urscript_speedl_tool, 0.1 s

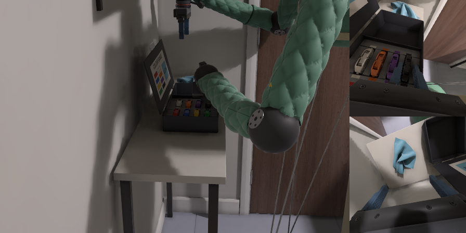R 37 338 1955, 0 100 0, -21 0 -98, 110. L 121 524 1559, 9 64 76, 99 0 -12, 28. Base. Camera 593, -1 35 94, 100 2 0

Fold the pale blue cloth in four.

speedl(in_tool([0.000, 0.000, 0.000, 0.00, 0.00, 0.00]), a=5) # right
rq_move(0) # right
speedl(in_tool([0.080, 0.004, -0.040, -0.16, -0.33, 0.35]), a=5) # left
rq_move(190) # left
set_base([0.000, 0.000, 0.00])
